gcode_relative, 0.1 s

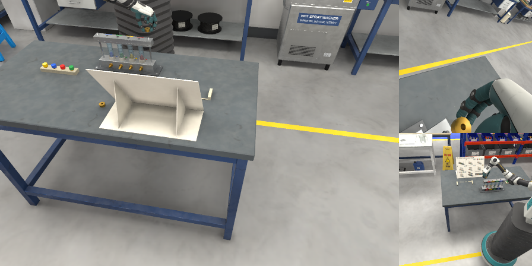R 517 -429 1085, 0 0 -100, 50 87 0, 20, tips 16 29 125, 23 64 125, 6 64 125, -10 43 56, -22 42 51. Base. Camera 1523 -1241 1663, -45 54 -71, 76 64 1

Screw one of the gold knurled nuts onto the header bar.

G91 G1 X-0.3 Y-0.2 Z-6.3 A0.0 B0.0 C0.0 S4.8
